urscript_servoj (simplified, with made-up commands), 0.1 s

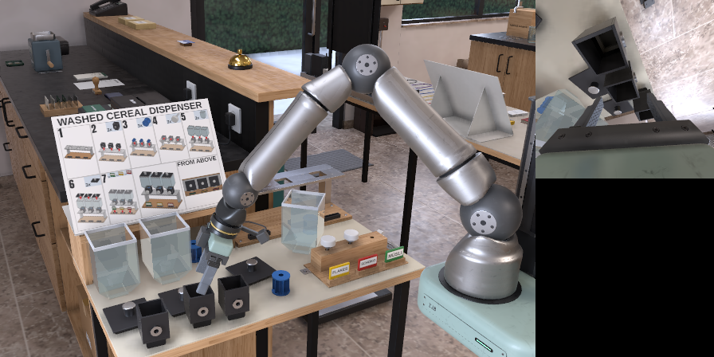R joints 62 43 33 105 -44 19 20, 532 -332 120, 38 -13 -92, 35 94 1, 79. Torso joints 482. Base. Camera 922 714 809, -43 -82 -38, -88 47 0
servoj([1.0770, 0.7418, 0.5766, 1.8404, -0.7699, 0.3345, 0.3528])
rq_move(72)
set_torso([0.482])
set_base([0.000, 0.000, 0.0000])

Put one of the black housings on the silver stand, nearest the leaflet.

servoj([1.1812, 0.7820, 0.6797, 1.8442, -0.7993, 0.3443, 0.1919])
